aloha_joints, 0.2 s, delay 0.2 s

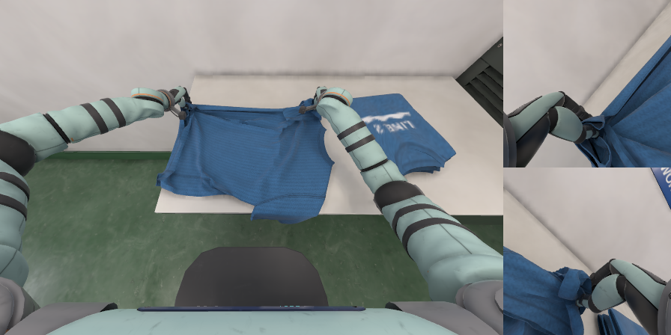R joints 48 30 -20 82 22 -72 64, 702 -250 65, 36 -8 -93, 91 -19 37, 0, tips 10 28 105, 18 41 105, 3 41 107. L joints 73 60 -75 81 38 -31 74, 700 245 67, 37 -8 -93, -91 18 -37, 0, tips 12 -29 105, 18 -41 105, 4 -41 106. Torso joints 208. Base. Head 0 50. Camera 161 0 512, 50 0 -87, 0 -100 0
[1.269, 1.046, -1.306, 1.422, 0.668, -0.548, 1.284, 0.00, 0.012, -0.029, 0.105, 0.018, -0.041, 0.105, 0.004, -0.041, 0.106, 0.839, 0.528, -0.354, 1.430, 0.391, -1.261, 1.119, 0.00, 0.010, 0.028, 0.105, 0.018, 0.041, 0.105, 0.003, 0.041, 0.107, 0.208, 0.000, 0.000, 0.000, -0.002, 0.873]

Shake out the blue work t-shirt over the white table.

[1.265, 1.053, -1.301, 1.435, 0.663, -0.556, 1.290, 0.00, 0.020, -0.074, 0.075, 0.013, -0.013, 0.086, 0.005, -0.024, 0.095, 0.834, 0.530, -0.352, 1.442, 0.392, -1.268, 1.120, 0.00, 0.020, 0.074, 0.076, 0.013, 0.012, 0.085, 0.006, 0.023, 0.094, 0.208, 0.025, 0.000, 0.000, -0.002, 0.872]
